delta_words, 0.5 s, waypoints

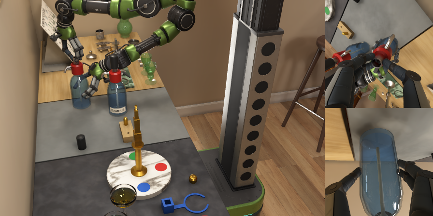R -373 874 1418, -64 59 -49, 61 0 -79, 76, tips 0 -46 145, 12 47 146, -12 46 146. L -375 709 1417, 25 95 -18, -77 30 56, 16, tips 0 16 143, 12 -17 146, -12 -16 145. Base. Camera 951, 0 57 82, 100 0 0

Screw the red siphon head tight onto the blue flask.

R up 1 tipaway 0 close 15t500530496i500475496m500476496 L right 5 up 1 away 1 cw 70 close 15t500477489i500519492m500518492 B500500500
